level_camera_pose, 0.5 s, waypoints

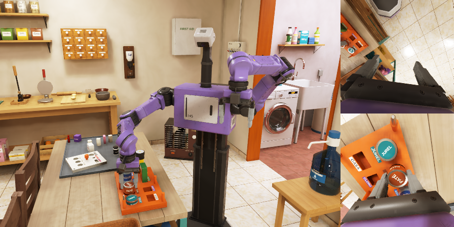R -184 631 1010, 0 100 -1, -99 0 -10, 51. L 243 304 912, 0 100 0, 90 0 -44, 94. Base. Camera 1534, 0 29 96, 100 0 0
R454658503500600499401500490051 L561576478500600500590500456094 B500500500

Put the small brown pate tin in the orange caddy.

R454661503500600499401500490045
